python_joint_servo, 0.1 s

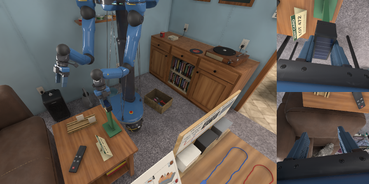R joints -18 23 109 -12 -110 21, 589 -99 421, 42 -8 -91, 18 98 0, 68. L joints -9 13 102 -15 -109 66, 523 204 293, 12 23 -97, -89 46 0, 39. Torso joints 647. Base. Camera 1008 686 959, -69 -33 -65, -44 90 0
right.servo_j([-0.310, 0.408, 1.904, -0.213, -1.915, 0.374])
right.gripper.move(0.068)
left.servo_j([-0.150, 0.226, 1.776, -0.263, -1.907, 1.146])
left.gripper.move(0.039)
torso.move(0.647)
base.move(0.000, 0.000, 0.000)

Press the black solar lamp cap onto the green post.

left.servo_j([-0.151, 0.220, 1.761, -0.261, -1.886, 1.152])
left.gripper.move(0.026)
